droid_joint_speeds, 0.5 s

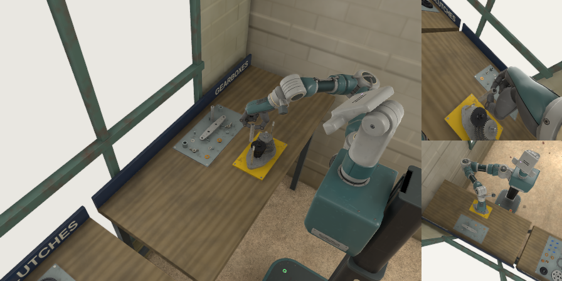R joints 84 77 -67 135 80 -69 43, 431 -168 219, 2 12 -99, 94 34 6, 4, tips 19 33 106, 18 58 108, 7 45 63, -11 43 57, -22 42 51. Torso joints 649. Base. Camera 64 644 1091, 39 -56 -73, -82 -57 0

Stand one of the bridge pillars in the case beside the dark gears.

[-0.03, 0.04, 0.00, 0.08, -0.03, 0.02, 0.05, 0.99, -0.001, -0.004, 0.000, 0.001, 0.003, 0.001, 0.000, -0.002, 0.006, 0.000, -0.003, 0.004, 0.001, -0.002, 0.004, 0.000, 0.000, 0.000, 0.000]
